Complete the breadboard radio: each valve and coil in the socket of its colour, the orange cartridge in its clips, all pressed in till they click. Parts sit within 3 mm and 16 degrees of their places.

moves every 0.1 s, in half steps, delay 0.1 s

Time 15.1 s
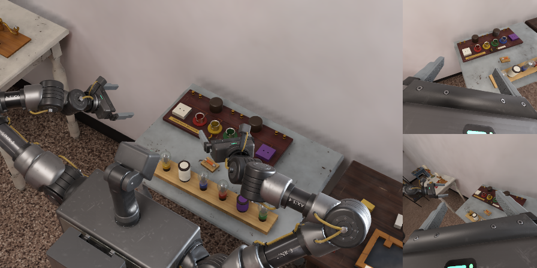C550 R511836538472532591596512525110e584811444 L431879610564555554548527416110e325833563

hold
R500498500 L500498500
R500490500e500490500 L500490500e500490500
R500480500e500480500 L500480500e500480500
R499470498e500470500 L500470500e500470500
R499464498e500464500 L500464500e500464500
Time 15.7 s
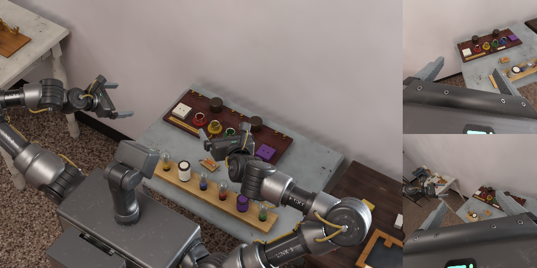C550 R511833538472532591596512525110e584807444 L431876610564554554548527416110e325829563

R500454500e499458498 L500454500e499456498
R500448500e499456498 L500448500e501452497
R500452500e499456498 L499452498e501452497
R500456500e500458500 L499456498e500456500
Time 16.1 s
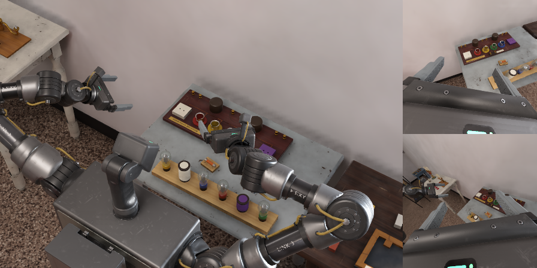C550 R511824538472532591596512525110e584800444 L431868610564555554548526416110e325822563

R500460500e500458500 L502460499e500460500
R500458500e500460500 L500458500e500458500
R500460500e500460500 L500460500e500460500
R499458498e500460500 L500458500e500460500
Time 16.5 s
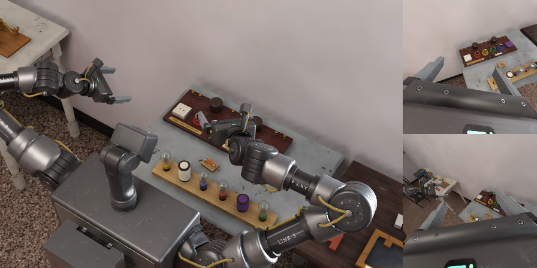C550 R511815538472532591596512525110e583791444 L431858610564555554548526416110e325813562

R499460498e500460500 L500460500e500460500
R500460500e500460500 L500460500e500460500
R502462499e500460500 L500462500e501460502
R500458500e500458500 L500458500e500458500
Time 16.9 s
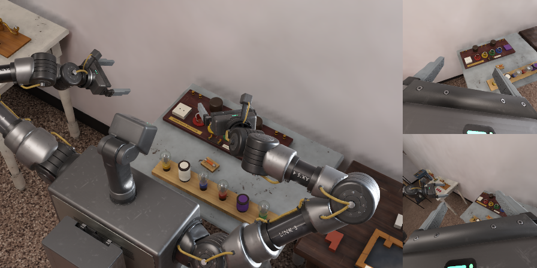C550 R511806538472532591596512525110e583783444 L431850610564554554548527416110e325804562

R500458500e500458500 L500458500e500458500
R500460500e500460500 L501460497e500460500
R500462500e500462500 L499462498e499462503
R500460500e500460500 L500460500e500460500
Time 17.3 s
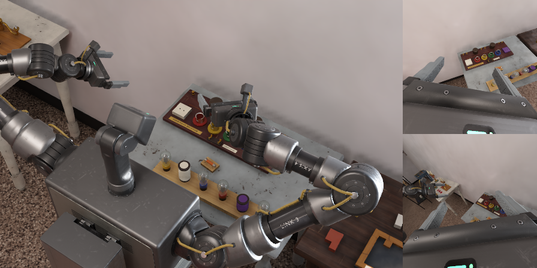C550 R511798538472532591596512525110e583774444 L431841610564555554548526416110e325796562

R500462500e500460500 L501460502e501460502
R500460500e500460500 L500460500e501460502
R500460500e500460500 L500460500e498460501
R500458500e500460500 L500458500e500460500
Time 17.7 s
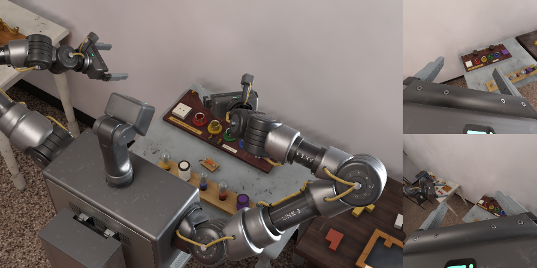C550 R511788538472532591596512525110e583764444 L431832610564555554548527416110e325785562

R499460498e500460500 L500460500e500462500
R501460497e500460500 L499460498e500460500
R500460500e500458500 L501460497e500460500
R500460500e500460500 L502460499e501460502
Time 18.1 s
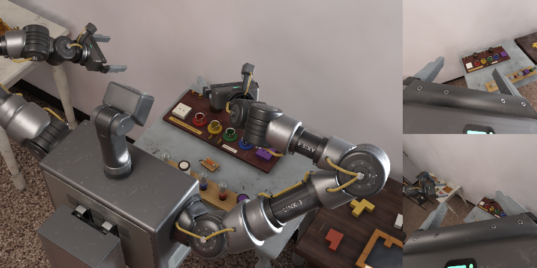C550 R511780538472532591596512525110e584755444 L431823610564555554548527416110e325777562

R500466500e501462502 L500466500e499464503
R500474500e502466503 L500474500e499472506
R500484500e502478503 L500484500e499482506
hold
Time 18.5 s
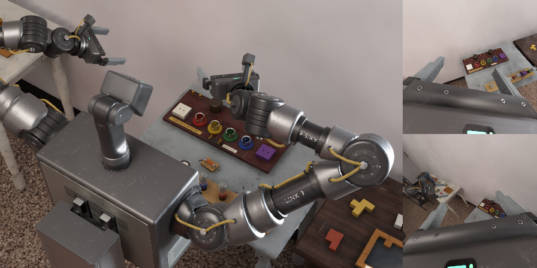C550 R511773538472532591596512525110e584748444 L431817610564555554548527416110e325771563

hold
hold
hold
B500500499
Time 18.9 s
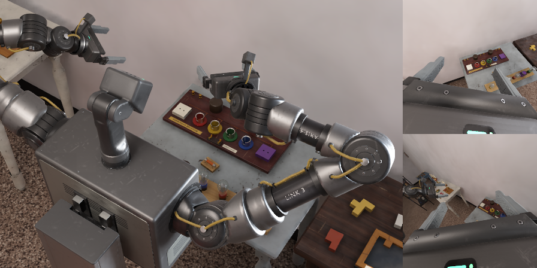C550 R511773538472532591596512525110e584748444 L431817610564555554548526416110e325771563

L500498500 B499500495
B498500486
B496500476
R502498496e496494491 L503498498 B494500467
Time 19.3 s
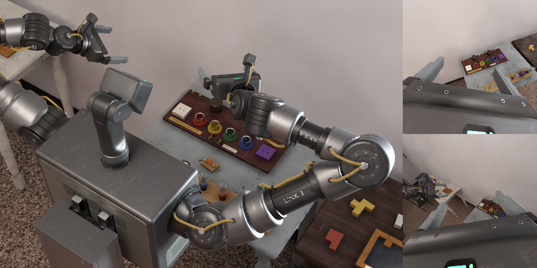C550 R513773535476532592597512521110e583748438 L436817610566555551545526414110e329771567

R504498495e494490487 B493500459
Re495492489 B492500450
B491501443
L502500499 B490501437
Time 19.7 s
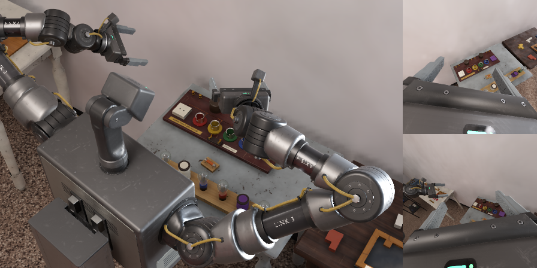C550 R522773521489532594599512507110e575747414 L456816606573555541532526409110e344770579

Re494494494 B489501431
R501500497 B488501427
B487501424
B487501421
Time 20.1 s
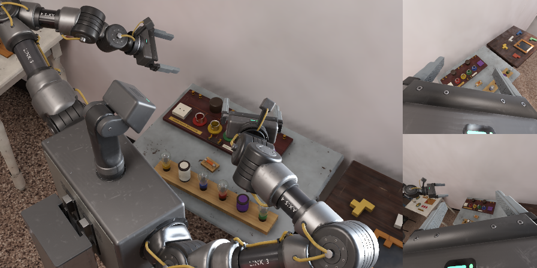C550 R529773501507532594599512488110e563746389 L481817597579555527514526405110e362770591

L499498498 B487501420
Re493494497 B486501419
B486501420
B487501422
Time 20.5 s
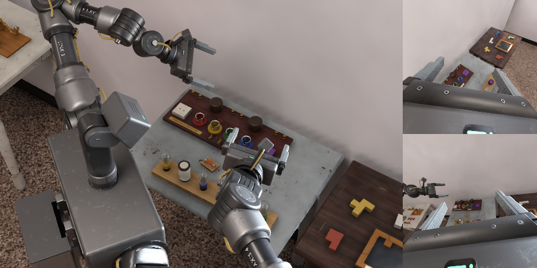C550 R533773470533532589592512462110e530745350 L513816576584555504487526404110e400770603

B488501425
B489501429
B489501434
B490501440
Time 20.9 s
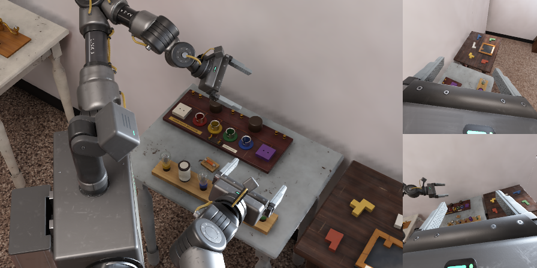C550 R529773446552532580581512443110e501745330 L533816554583555486467527409110e430770605

Re507504503 B491501446
R499498503 B492501453
L499500503 B494501463
Re509506503 B496501471
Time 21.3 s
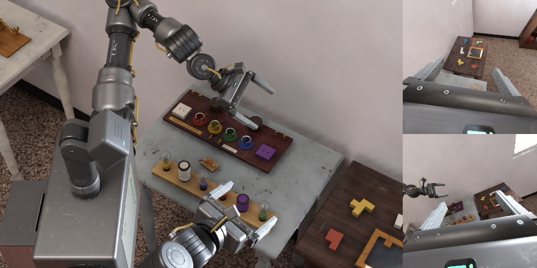C550 R524773431563532571572512431110e480746320 L543816537580555474454527415110e449770603

B497500480
R502502503 B498500488
R501500504e516510502 L499500503
L497500502
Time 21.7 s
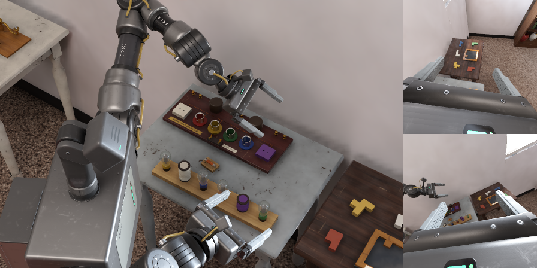C550 R523773427565532569569512429110e476747318 L546816532579555471451527417110e454770602

hold
hold
hold
hold
L502518521493488504460
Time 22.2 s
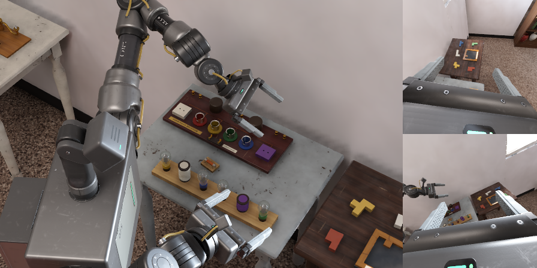C550 R523773428565532569569512429110e477748318 L546816533579555471451527417110e453771602

L503542544485476510460
L502566564478464515460
L498584579476456518460e490562517
L489594580476452518472e481534511
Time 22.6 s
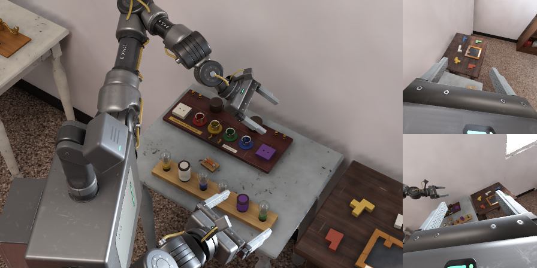C550 R523773427565532569569512429110e477748318 L546824540579557478463515408087e453779604

L482598577476452518500
L472600572477452520500
L466600567479452519500
L458602562481454518500
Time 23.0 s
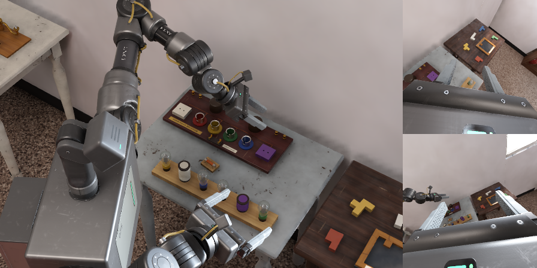C550 R523773428565532569569512429110e477748318 L543845557575565493496495400059e449783605

L453604559483456518500
L445606554486456519500
L440602548488456518500
L433600543490458517500
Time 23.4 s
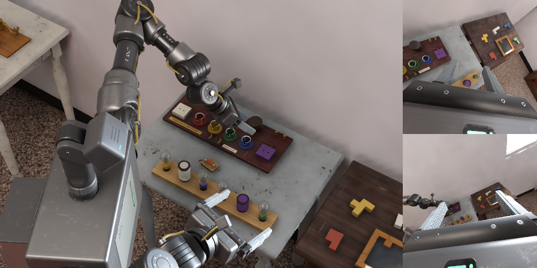C550 R523773428565532569569512429110e477748318 L534867569566575508530484406059e449785606

L428596539491460516500
L421592537496460515500
L416590533497462517500
L412586531500464517500
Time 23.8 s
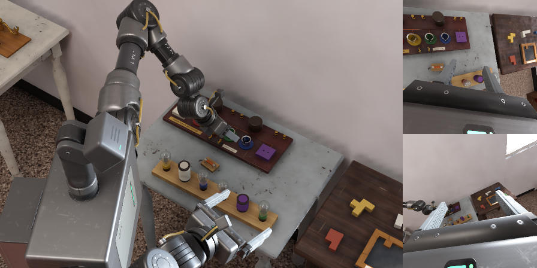C550 R523773427565532569569512429110e477748318 L516890578551583523561484423059e452792607

L408580531501464516500
L400574531506466515500
L399566530507468514500
L408552528508472512500
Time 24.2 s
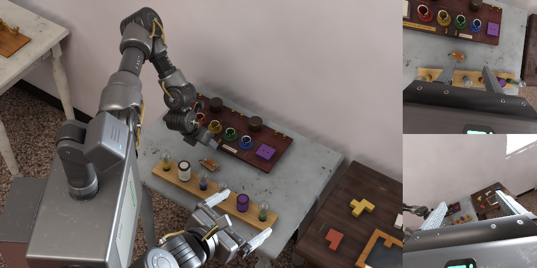C550 R523773428565532569569512429110e477748318 L496906585534587535580493441059e453800607

L428536522507480510500
L457520512504488507500
hold
L498500501
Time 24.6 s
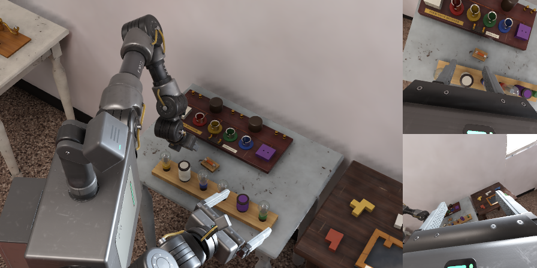C550 R523773428565532569569512429110e477748318 L484913589524587542587500452059e453804607

hold
L499502498
L497512488
L493524476500502500500
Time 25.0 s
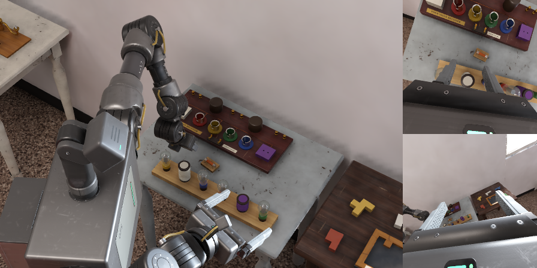C550 R523773428565532569569512429110e477748318 L484913589524587542588500452059e453804607

L492538467500504500500
L490550463500504500500
L493560468500504500500
L494562480
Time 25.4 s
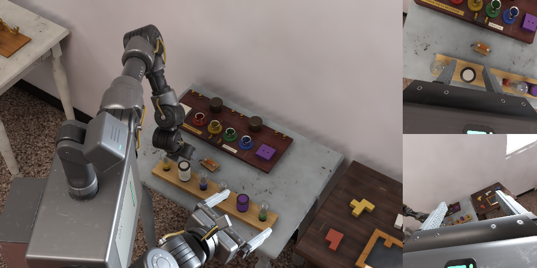C550 R523773428565532569569512429110e477748318 L482922581524588542586500450059e453817606

L498558489
L499546496
L502534499
L502522499
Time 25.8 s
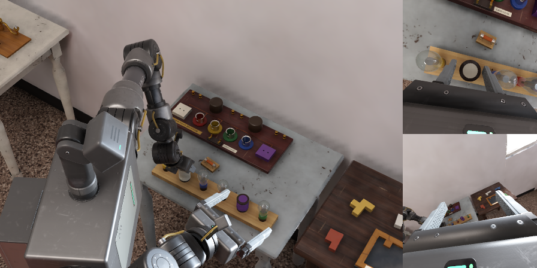C550 R523773428565532569569512429110e477748318 L481934580525587542586500449059e451827604

hold
L500502500
hold
L500500500500500500477
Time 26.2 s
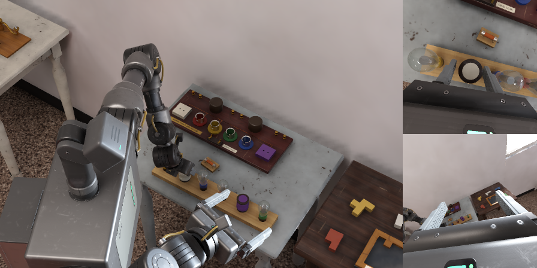C550 R523773428565532569569512429110e477748318 L482936580525587542586500449059e451828603

hold
hold
hold
hold
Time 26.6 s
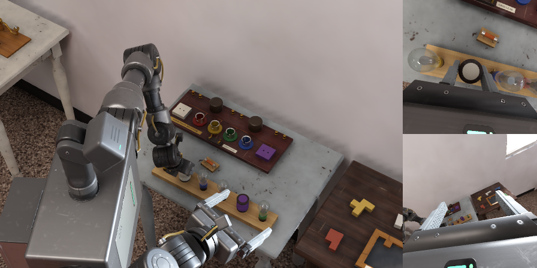C550 R523773428565532569569512429110e477748318 L482936580525588542586500449043e451828603

hold
L500500500500500500493
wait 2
L498472501
L500448510
L499438544
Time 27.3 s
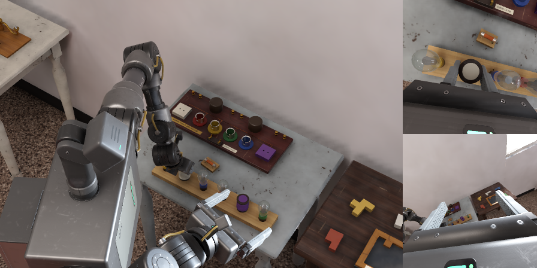C550 R523773428565532569569512429110e477748318 L482930580525588542586500449043e452823605

L496448583
L493464611500502500500
L492484624
L492494627500502500500
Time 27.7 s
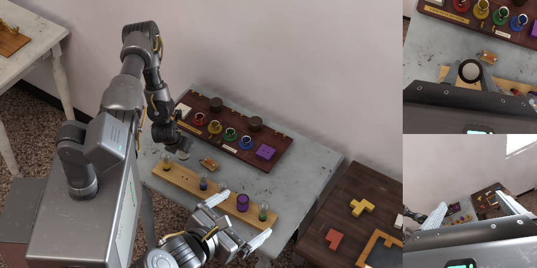C550 R523773427565532569569512429110e477748318 L480923601525588541586500448043e452804607

L493496625
L493496625
L493496625
L492494627500502500500
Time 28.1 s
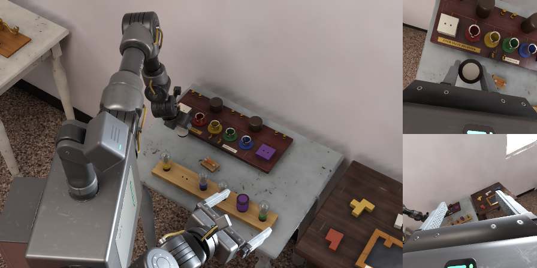C550 R523773428565532569569512429110e477748318 L479922628525588541585500448043e453798607

L491496622
L491502619
L493510611
L495520581
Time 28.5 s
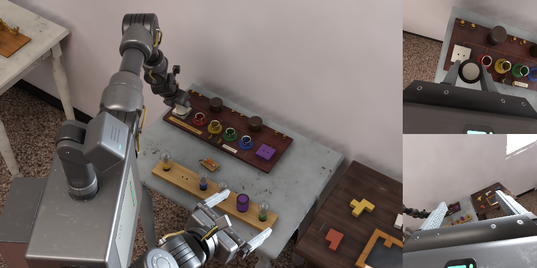C550 R523773428565532569569512429110e477748318 L478923653526588540585500447043e452802607

L497528546
L500520517503500501500
L499506503
hold
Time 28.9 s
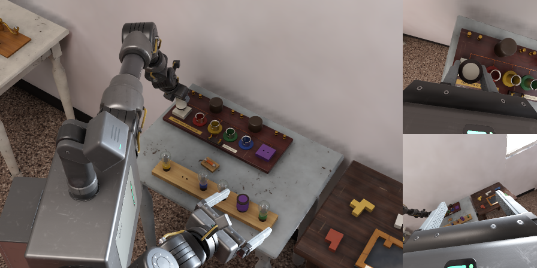C550 R523773428565532569569512429110e477748318 L477927660525588541585500447043e451808607

hold
L502502499
L503506501500502500500
L502508499
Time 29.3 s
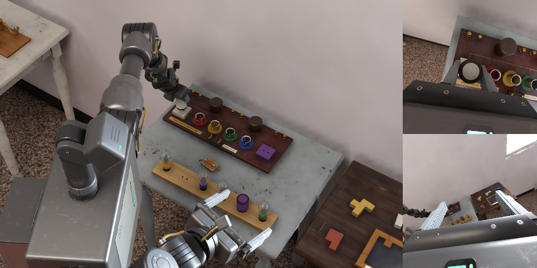C550 R523773428565532569569512429110e477748318 L477927659526588541584501446043e451809607

L502508499
L501510497
L501512497
L500512500
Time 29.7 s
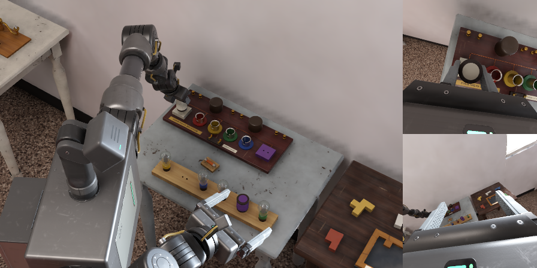C550 R523773428565532569569512429110e477748318 L478930659526588541584500446043e451811607

L500510500
L500506500
hold
hold
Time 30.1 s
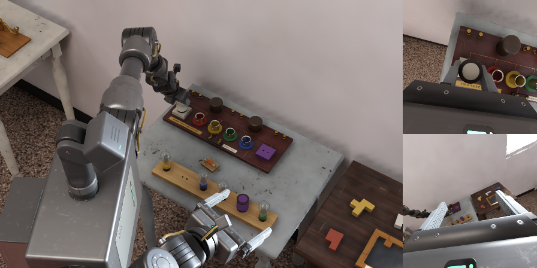C550 R523773428565532569569512429110e477748318 L478931659526587541584500446043e450812607

L499512498
L499522498
L499532498
L499540498
hold
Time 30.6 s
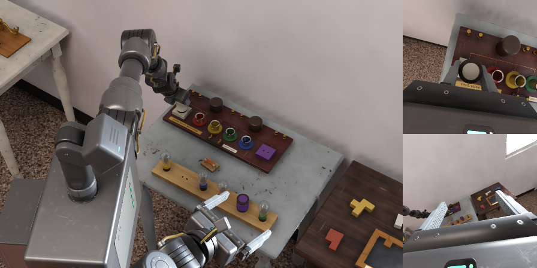C550 R522773426565531569569512429110e477748318 L478931659526586543584501446043e450815606

L499538498494500502500
L498518497
L498500497
L499496496
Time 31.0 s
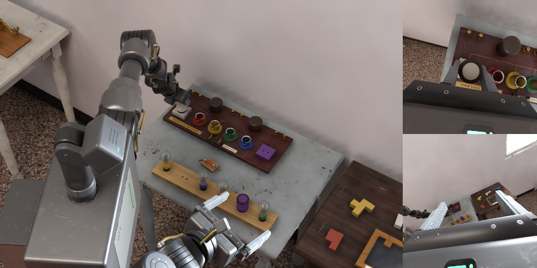C550 R522773426565532569569512429110e477748318 L478931659526586543584501446043e450814606

L501496497
hold
hold
L499498498500500500500
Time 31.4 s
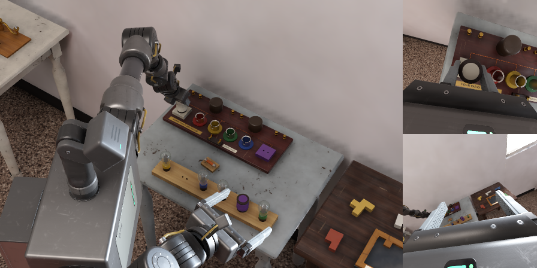C550 R523773428565532569569512429110e477748318 L477931659525587541584501446043e450813607

hold
hold
hold
L499498498500500500516
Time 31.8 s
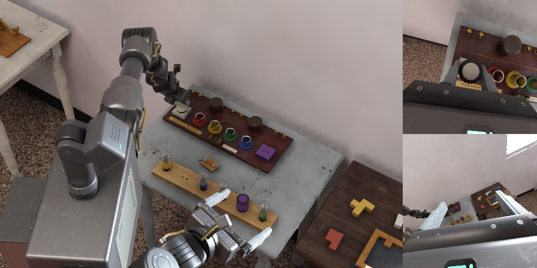C550 R523773428565532569569512429110e477748318 L477931659525587541584501446043e450813607

hold
hold
hold
L500498500
L497480492499500498500
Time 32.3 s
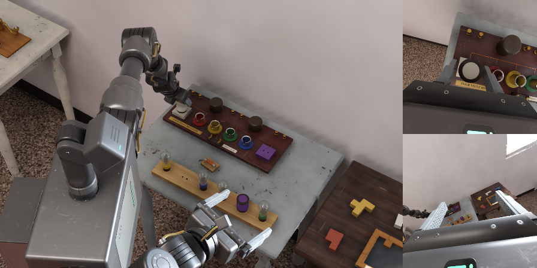C550 R523773428565532569569512429110e477748318 L477931659525587541584501446059e450812607

L492454484499500498508
L489426469
L489412452498502501500
L502430428497506502500
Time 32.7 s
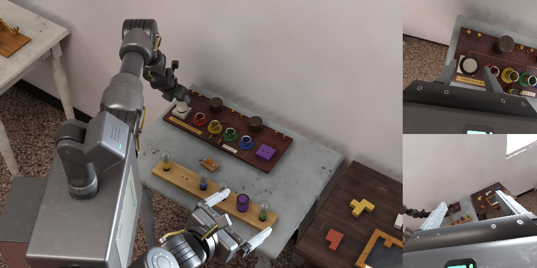C550 R523773428565532569569512429110e477748318 L476920655526587541584500446059e453796607

L524464404495508503500
L540500391495508503500
L547520391495508503500
L548530393493508504500
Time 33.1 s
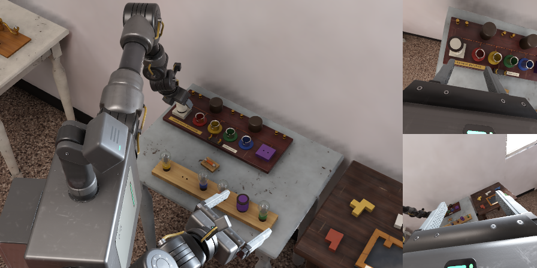C550 R523773427565532569569512429110e477748318 L481914634526589537581500442067e455790606

L549530394493508504500
L550528391495508503500
L548528393495508503500
L549534394495510503500
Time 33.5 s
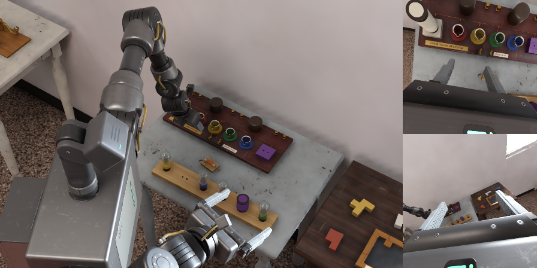C550 R523773428565532569569512429110e477748318 L491920612525591532578501437067e454799607

L545542399495508503500
L533550424497506502500
L523556448497504502500
L510540476
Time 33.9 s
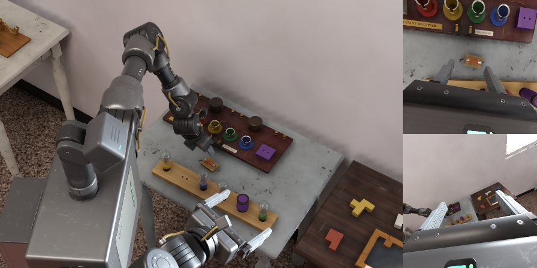C550 R523773428565532569569512429110e477748318 L499930594525592529574501433067e454817606

hold
hold
L499500498
hold
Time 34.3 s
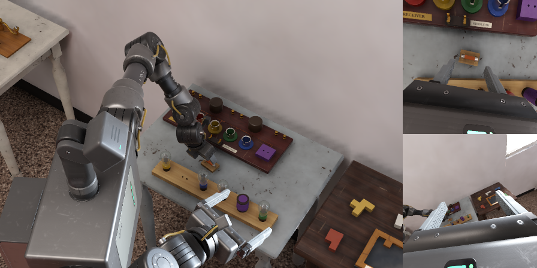C550 R523773428565532569569512429110e477748318 L500933592525593528574500433067e454820605

L508508509
L516516520
L520530523499502498500
L518542519
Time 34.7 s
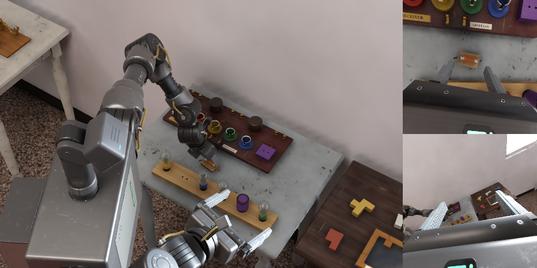C550 R523773427565532569569512429110e477748318 L502935594525593528574500433067e454821605

L510546510
L505540504
L500532500
L499522498
